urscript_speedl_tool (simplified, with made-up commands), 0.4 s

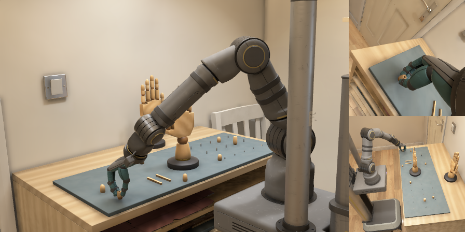R -165 436 1041, 0 100 0, -83 0 56, 7, tips 13 28 104, 20 48 106, 5 48 105. Base. Camera 474, -1 21 98, 100 3 0

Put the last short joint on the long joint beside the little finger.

speedl(in_tool([-0.077, 0.002, -0.192, -0.01, 0.00, 0.11]), a=5)
rq_move(255)
set_thumb([0.000, 0.000, 0.000])
set_index([-0.002, -0.003, -0.001])
set_middle([0.000, 0.000, 0.000])
set_base([0.000, 0.000, 0.000])
